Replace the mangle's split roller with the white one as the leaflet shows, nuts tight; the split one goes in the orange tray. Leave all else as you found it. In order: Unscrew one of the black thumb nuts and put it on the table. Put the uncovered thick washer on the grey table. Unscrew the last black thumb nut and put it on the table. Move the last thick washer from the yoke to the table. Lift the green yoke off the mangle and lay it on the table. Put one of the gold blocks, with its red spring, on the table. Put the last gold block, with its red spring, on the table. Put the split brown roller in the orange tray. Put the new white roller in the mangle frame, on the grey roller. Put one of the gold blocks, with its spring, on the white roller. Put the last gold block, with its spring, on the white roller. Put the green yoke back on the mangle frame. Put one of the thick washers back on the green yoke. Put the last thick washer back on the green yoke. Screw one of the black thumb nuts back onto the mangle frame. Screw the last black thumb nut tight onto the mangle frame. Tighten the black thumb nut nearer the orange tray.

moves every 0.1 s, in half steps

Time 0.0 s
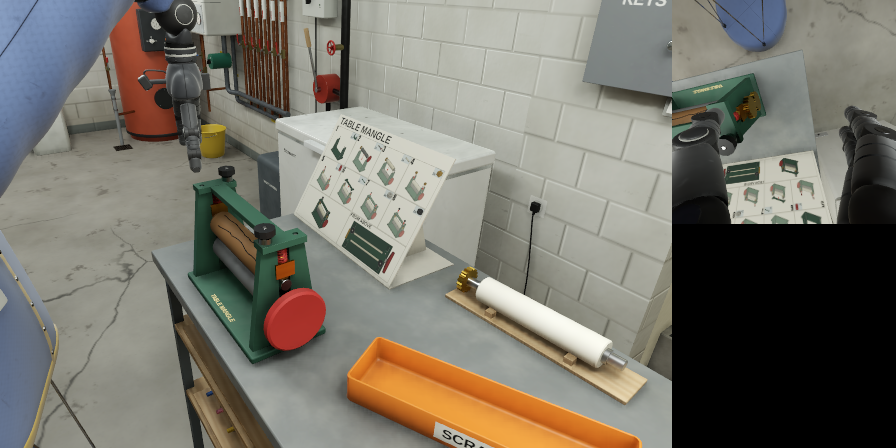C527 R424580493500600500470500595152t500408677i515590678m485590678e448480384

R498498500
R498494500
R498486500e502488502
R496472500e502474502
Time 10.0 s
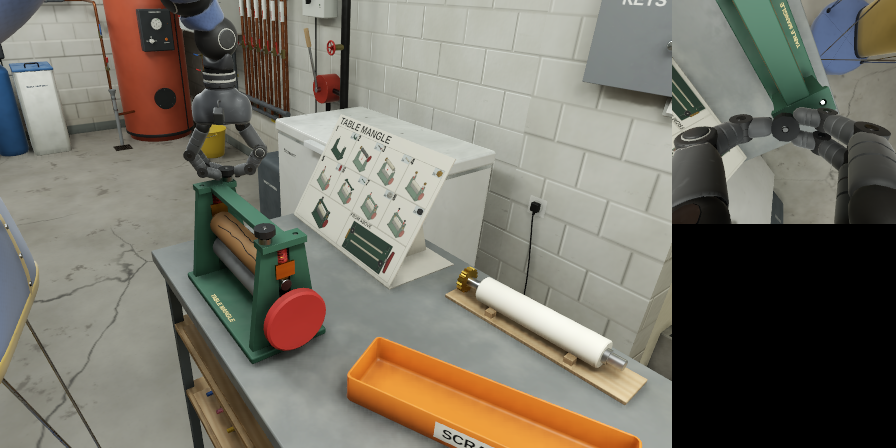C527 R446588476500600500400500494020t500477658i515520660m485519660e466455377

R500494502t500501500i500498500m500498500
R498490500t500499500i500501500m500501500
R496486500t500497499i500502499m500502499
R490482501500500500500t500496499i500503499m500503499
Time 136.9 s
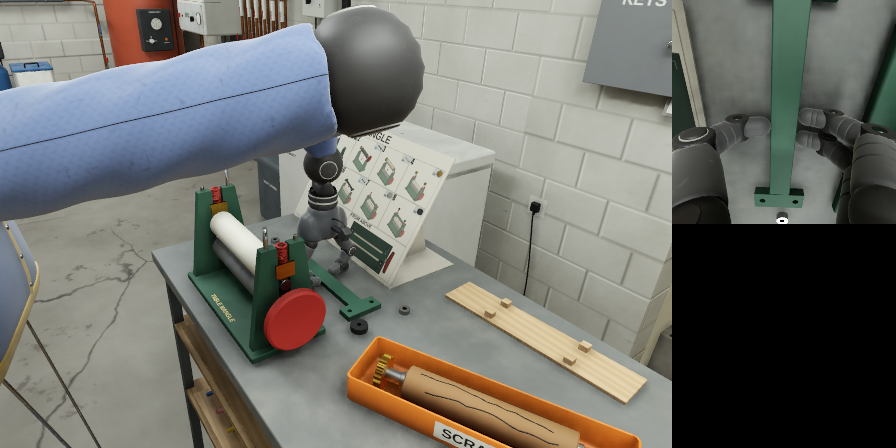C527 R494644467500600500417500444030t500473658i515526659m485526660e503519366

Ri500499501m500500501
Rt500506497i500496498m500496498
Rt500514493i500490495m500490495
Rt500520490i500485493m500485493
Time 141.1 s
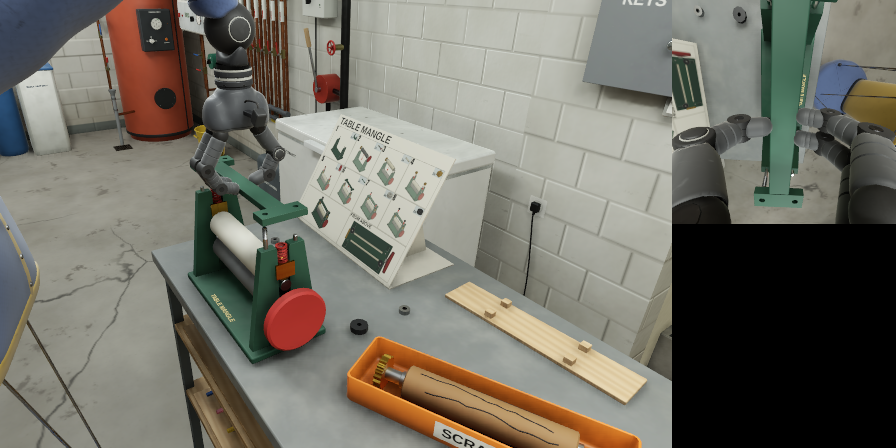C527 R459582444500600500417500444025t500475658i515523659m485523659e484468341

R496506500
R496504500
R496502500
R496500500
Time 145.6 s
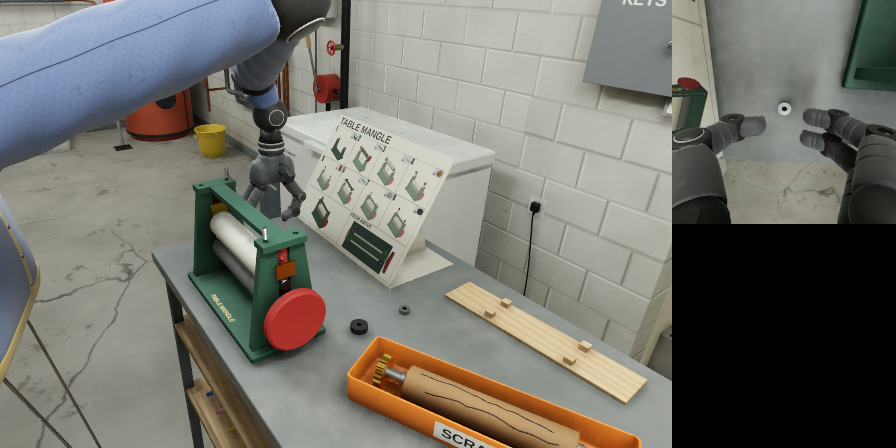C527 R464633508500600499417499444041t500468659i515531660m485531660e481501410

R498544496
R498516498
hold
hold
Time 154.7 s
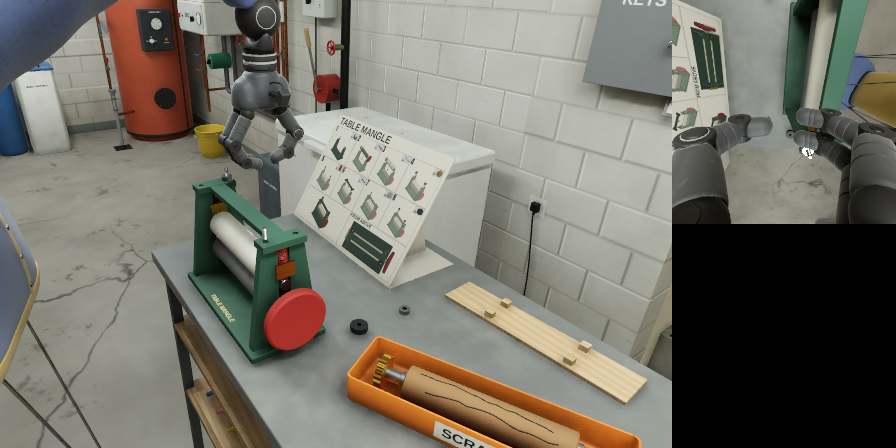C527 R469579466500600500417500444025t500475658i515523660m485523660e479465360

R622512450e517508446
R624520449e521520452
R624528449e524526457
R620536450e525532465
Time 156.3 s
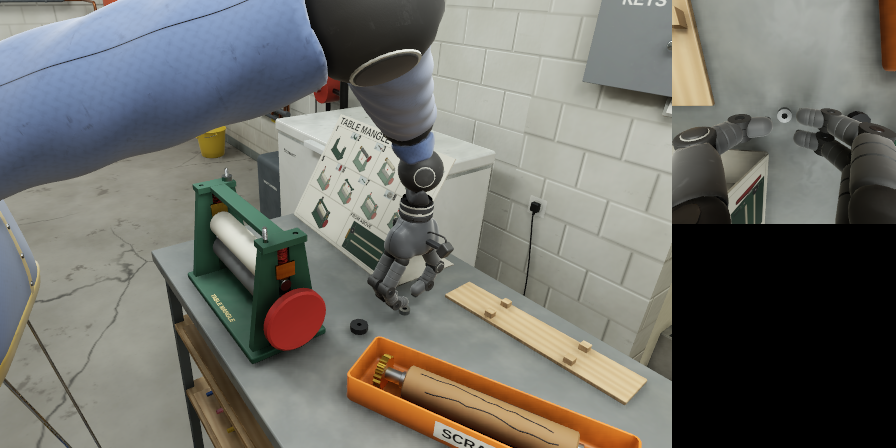C527 R536636438500600499417499444025t500475658i515523660m485523660e501502346

hold
hold
hold
R498518502
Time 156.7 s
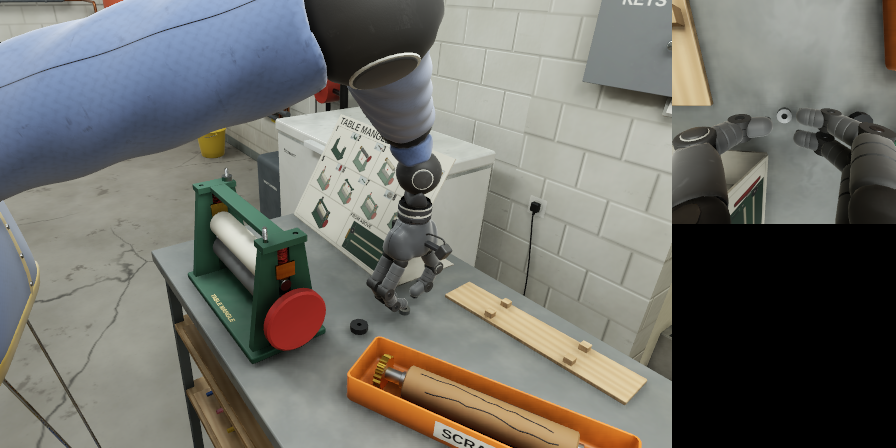C527 R535637438500600500417500444025t500475658i515523660m485523660e501502345

R498536502
R498538500
R498522500
R496510500
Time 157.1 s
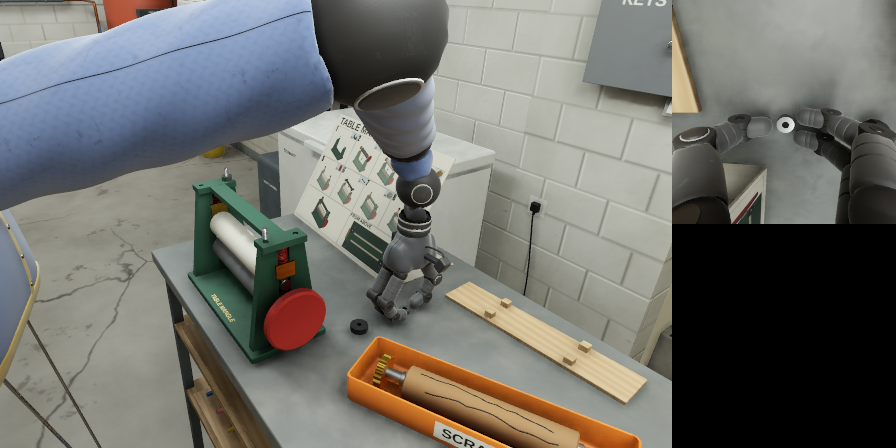C527 R536644438500600500417500444025t500475658i515523660m485523660e502507347

hold
hold
Ri500500501m500501501
Rt500505501i500497501m500497501
Ri500496501m500496501
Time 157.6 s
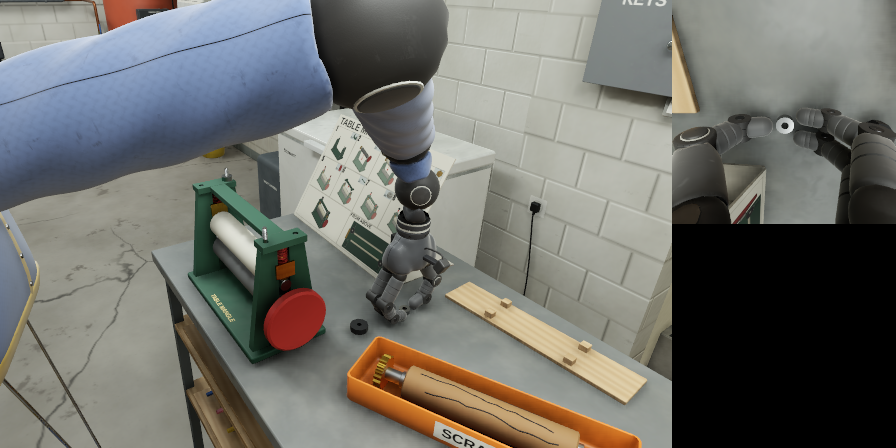C527 R535644438500600500417500444024t500476658i515523660m485523660e502507346

Rt500505500i500495500m500495500
Rt500503500i500495500m500495500
Rt500503500i500495500m500495500
Ri500495500m500495500
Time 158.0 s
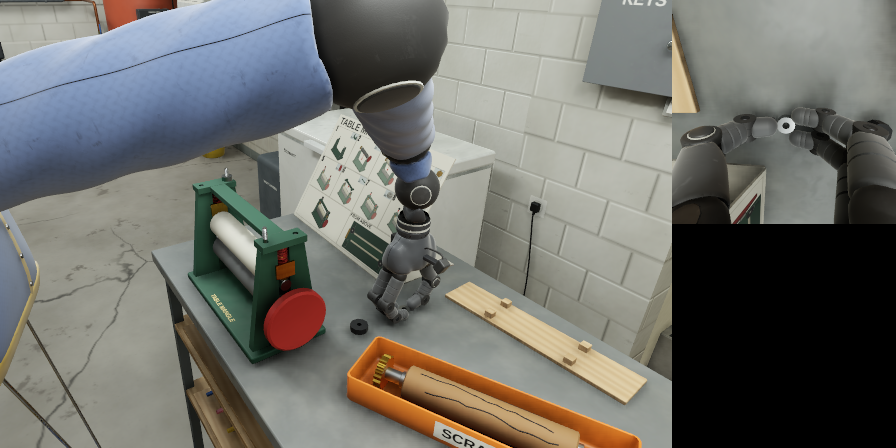C527 R535644438500600500417500444013t500481658i515517660m485517660e502507346

R498500500t500503500i500495500m500495500
Rt500498500i500501500m500499500
Rt500501499i500499499m500499499
Rt500504497i500497498m500497498
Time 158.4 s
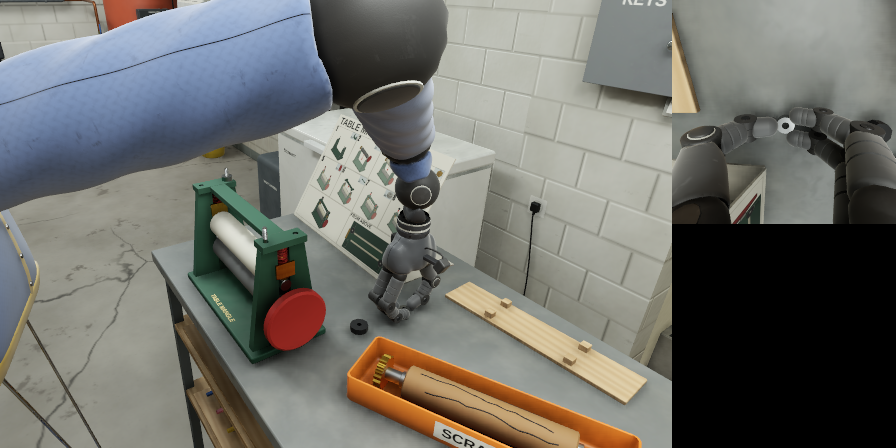C527 R535644438500600500417500444011t500481659i515515660m485514660e502507346

Rt500507497i500495498m500495498
hold
Ri500494498m500495498
Rm500494498
hold
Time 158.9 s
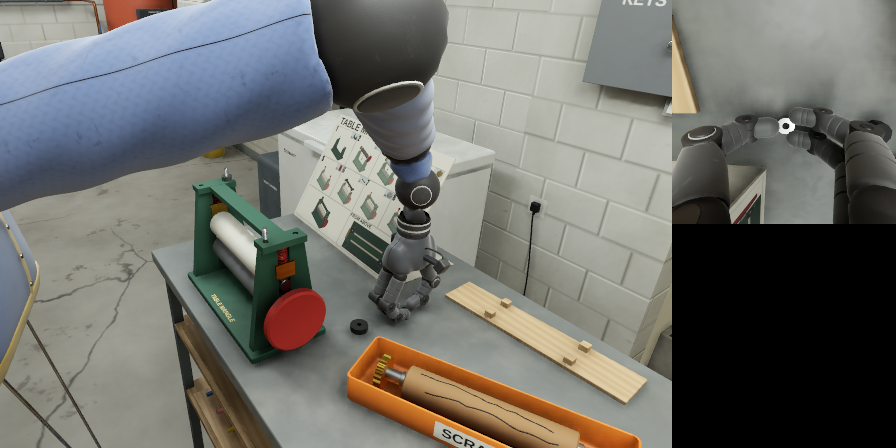C527 R535644438500600500417500444009t500483657i515515660m485514660e502507346

R498498502
R498488502
R496472500
R496440500
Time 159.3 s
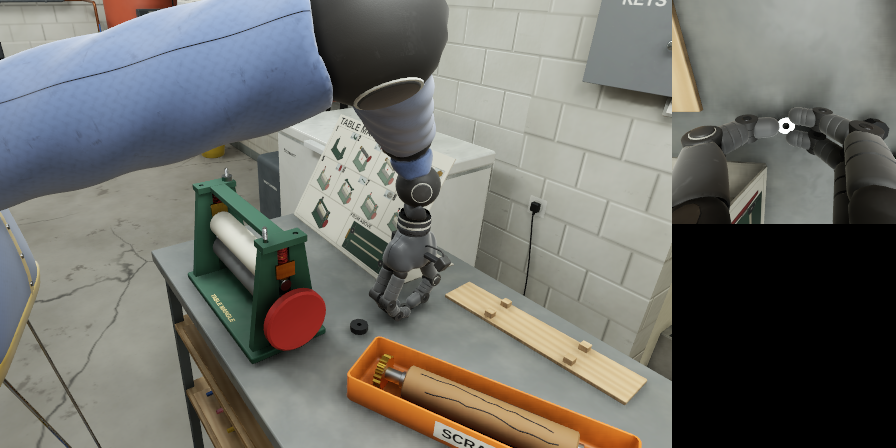C527 R536642438500600500417500444008t500483658i515514660m485514660e502506346

R494410499e483450488
R488382497e476434482
R479370494e472428477
R471364489e467424473
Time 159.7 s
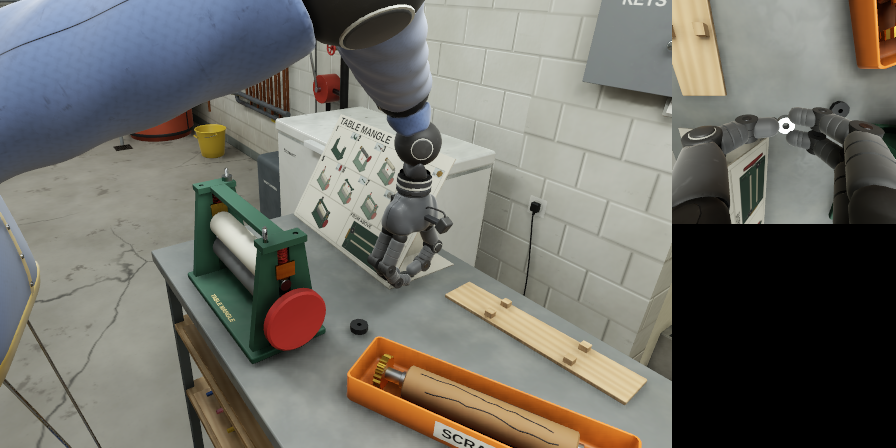C527 R534624437501600500417501444008t500483658i515514660m485514660e497492341

R460366484e465426467
R443376478e464430461
R431382473e461434454
R416396466e460442446
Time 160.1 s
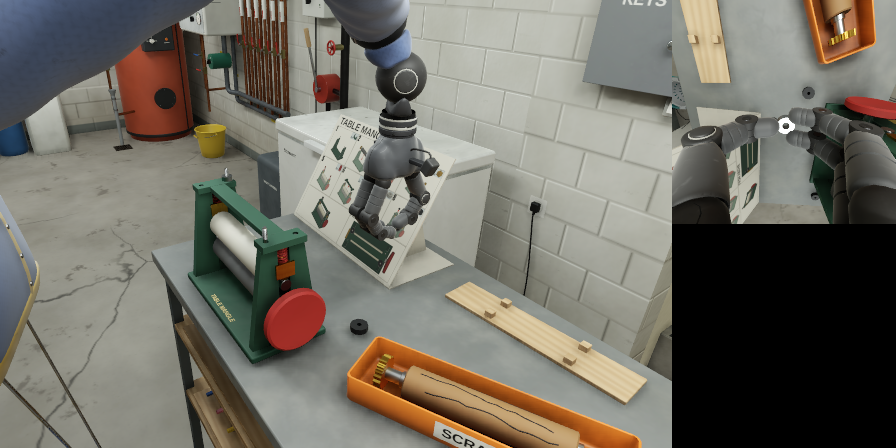C527 R523594433501600501417501444008t500483658i515514660m485514660e489476332

R401410460e462450442
R389426455e465458435
R381442452e467468433
R376464448e471478435
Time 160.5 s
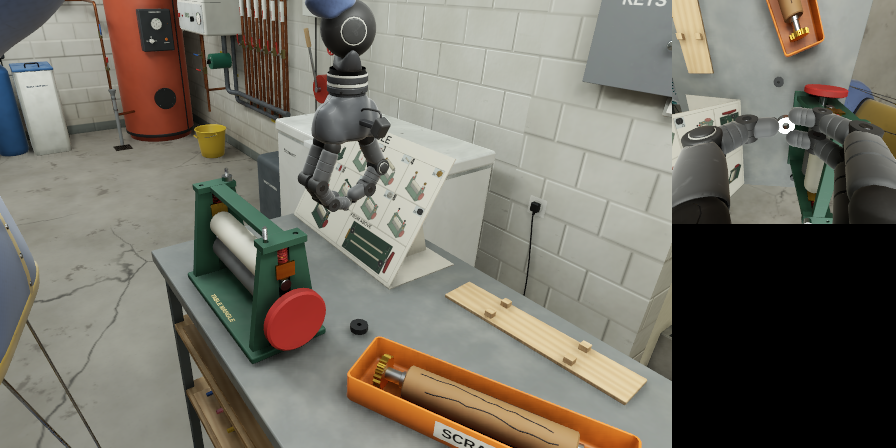C527 R504580425502600501417502444008t500483658i515514660m485514660e480467318

R374476446e475486436
R383490452e482494445
R399504460e490502457
R433524475e502512476
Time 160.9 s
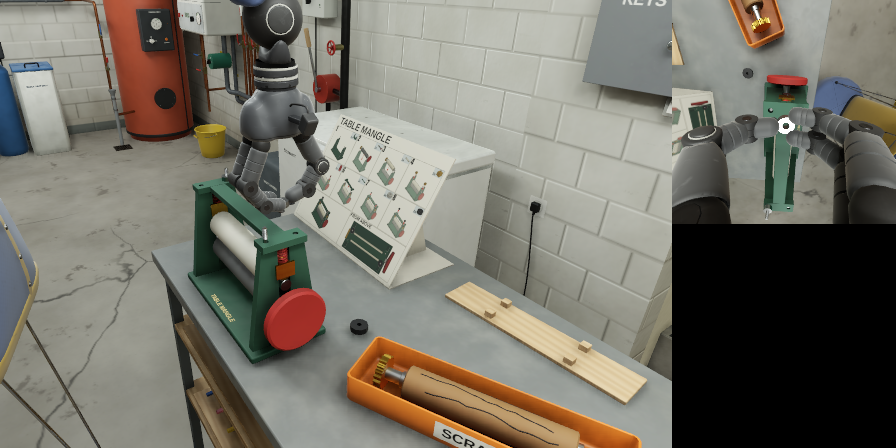C527 R480576414502600501417502444008t500483658i515514660m485514660e475464307

R465536487t500505498m500494496
R486530497
R494514501
hold
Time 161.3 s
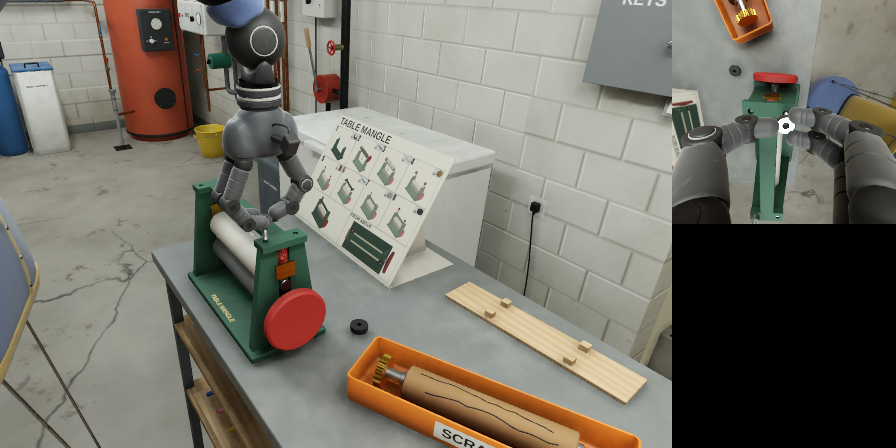C527 R473582411500600500417500444008t500483658i515514660m485514660e477466306

hold
hold
hold
R498502502
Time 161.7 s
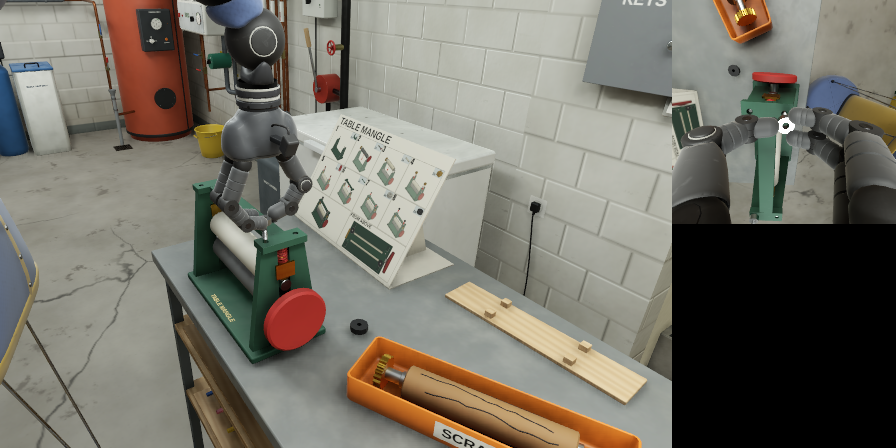C527 R473582411500600500417500444008t500483658i515514660m485514660e477466306

R496506502
R496506502
R496506502
R496506502
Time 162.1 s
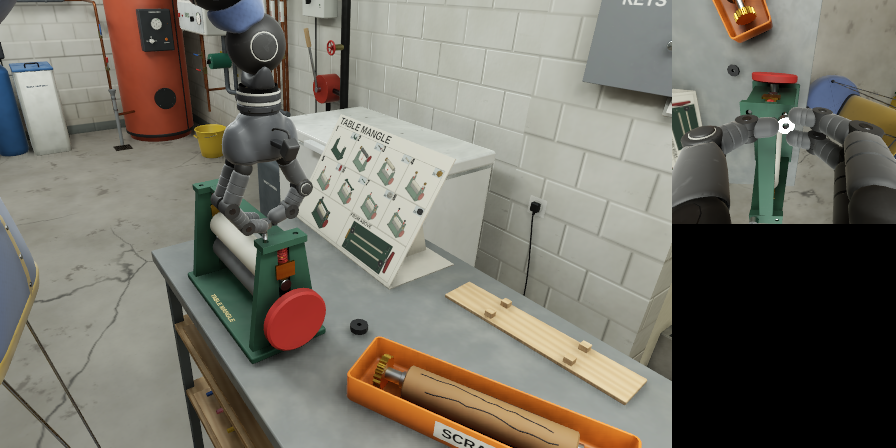C527 R473584411500600500417500444008t500483658i515514660m485514660e478467307

R496506500
hold
hold
hold
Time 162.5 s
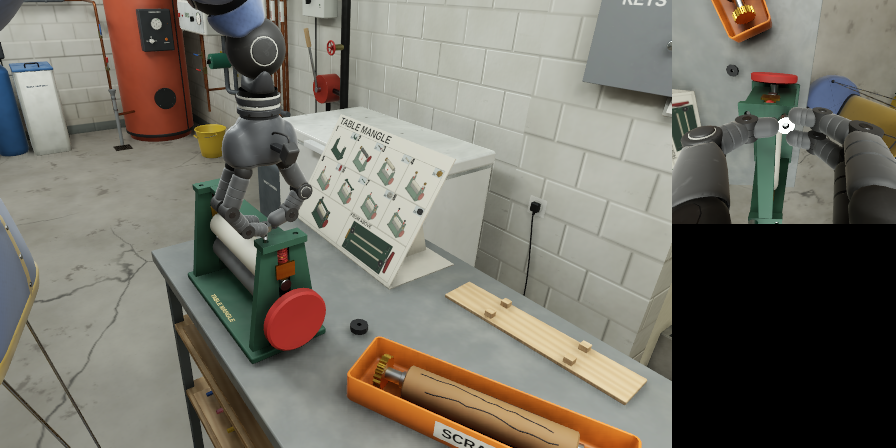C527 R473585411500600500417500444008t500483658i515514660m485514660e478468307

R496512502
R496526502t500505499i500494496m500494496
R498528502
R498518502
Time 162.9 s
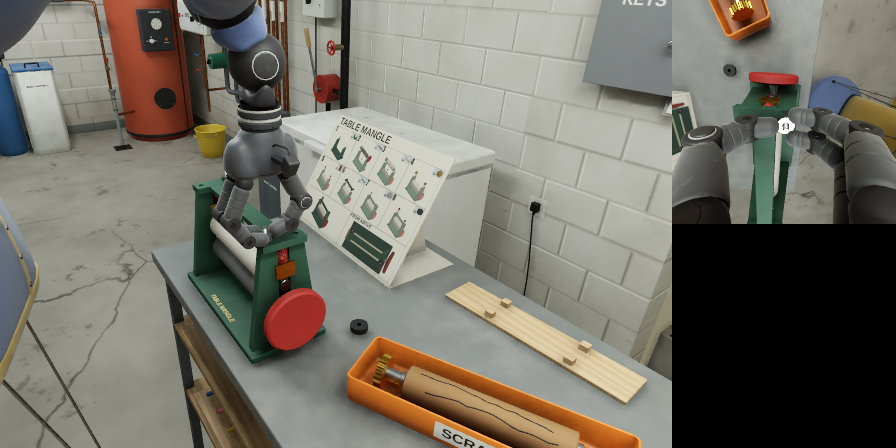C527 R473590411500600500417500444008t500483658i515514660m485514660e481470308

R496508500
hold
hold
R498500502
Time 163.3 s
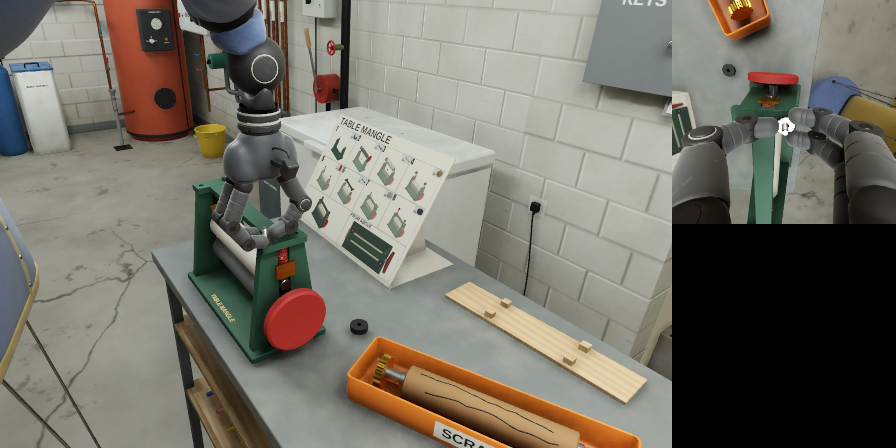C527 R473590411500600500417500444008t500483658i515514660m485514660e481471308

Rt500504499i500495498m500495498
R498498502t500501499i500498499m500498499
Rt500499500i500501500m500501500
Rt500498500i500502500m500502500
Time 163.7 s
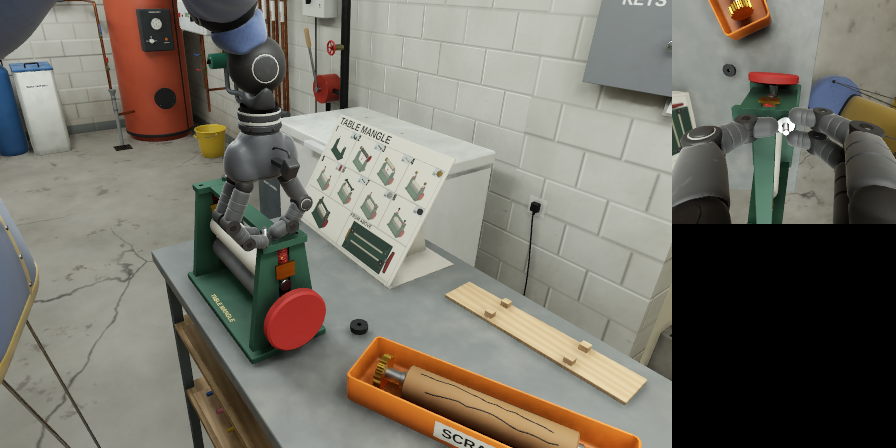C527 R473590411500600500417500444010t500482659i515515660m485514660e481471308

R498492500t500497500i500504500m500504500e495496492
R498464500500498500500t500496500i500505500m500505500e484482485
R500436502500494500500t500488501i500512500m500513500e476470482
R521430510500476500500t500486501i500514500m500515500e477470488
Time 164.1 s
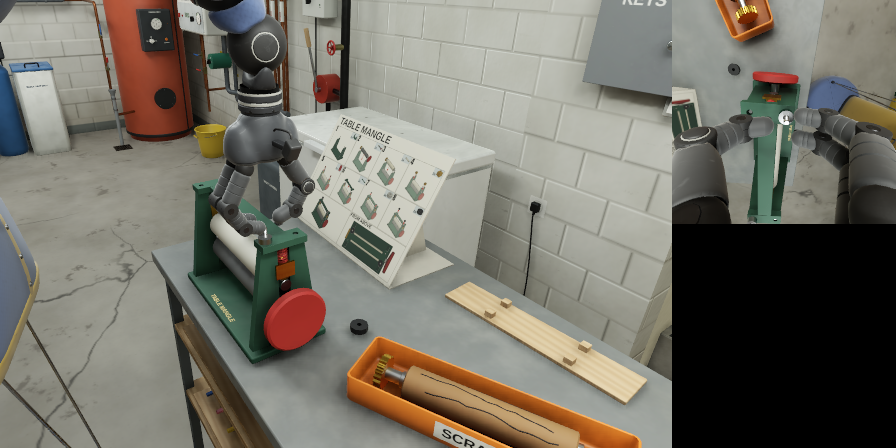C527 R473584411500600500418500442021t500476659i515521660m485520660e478467306

R546444517500456500500i500512500e478472502
R577470526500440500500e484474522
R594492533500430500500t500499500e497484534
R596520533500422500500t500500499e514502543
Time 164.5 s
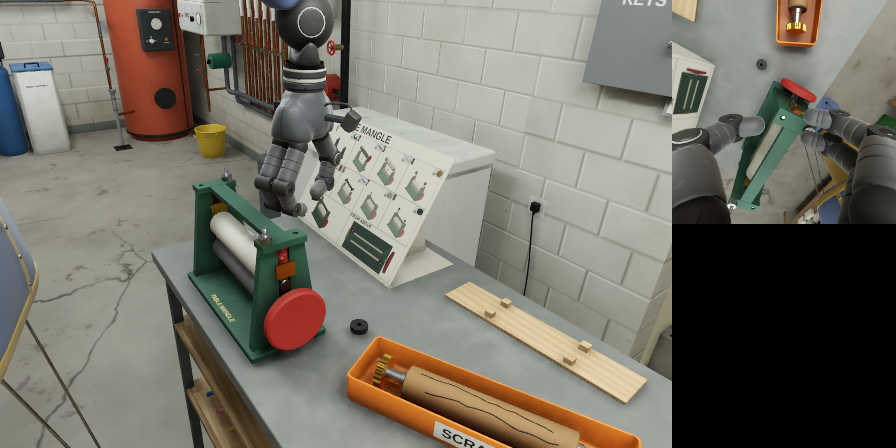C527 R488577416499600500448500415044t500465659i515532660m485532660e475461311

R587548529500418498500e525518544
R577572524502412496500e531528545
R562592520502408496500e534536543
R548608515502404498500e538544542
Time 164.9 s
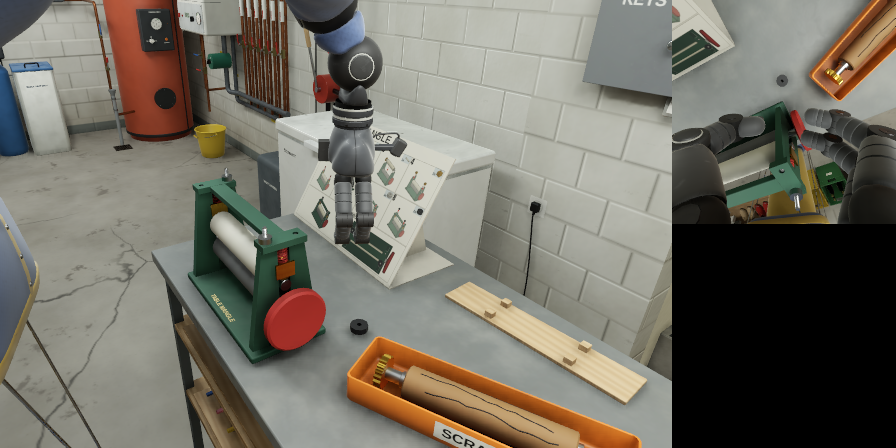C527 R506593421499600499516499401044t500466658i515533660m485532660e480466321

R533622513502402498500e540550542
R523632510504400498500e540552542
R513636507504404498500
R504634504504412498500
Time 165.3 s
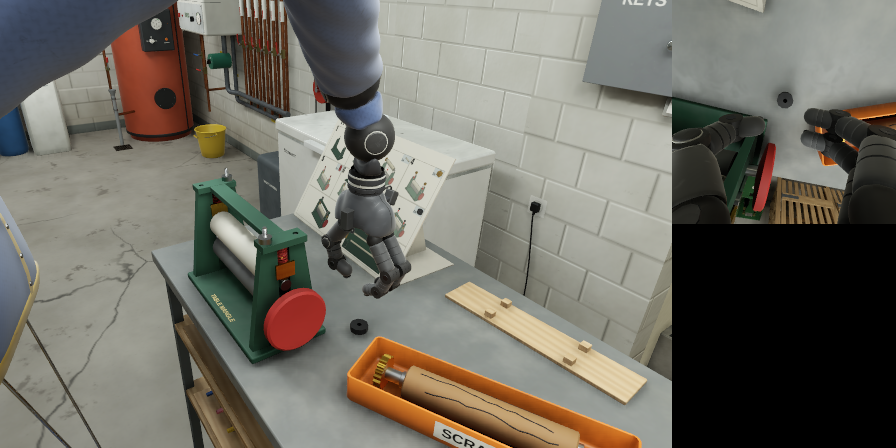C527 R512621423499600499576501435044t500466658i515533660m485532660e488475331

R500610502502436498500e544580516
R496580500502462498500e543588492
R496544500502482498500e531566485
R496516500
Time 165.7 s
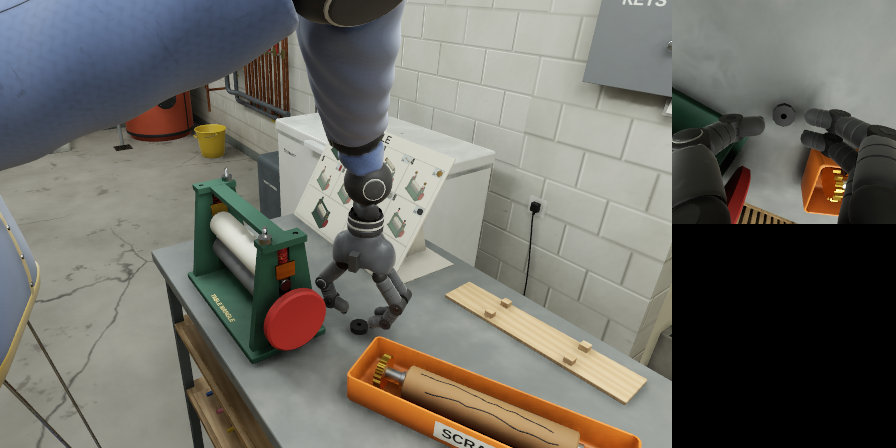C527 R512636423500600500590500457044t500466658i515533660m485532660e496490332

R494500503
hold
hold
hold
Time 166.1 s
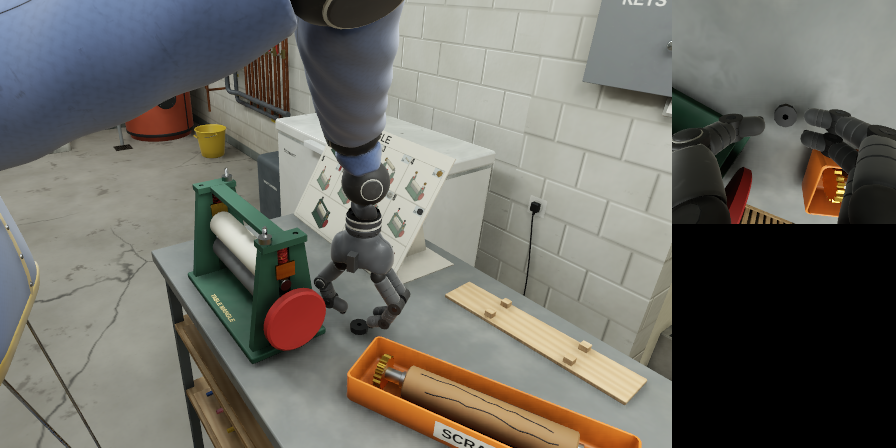C527 R512636423500600500590500457044t500466658i515533660m485532660e496491332

hold
R498498500
R498498500
hold
R498496500
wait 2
R498498500
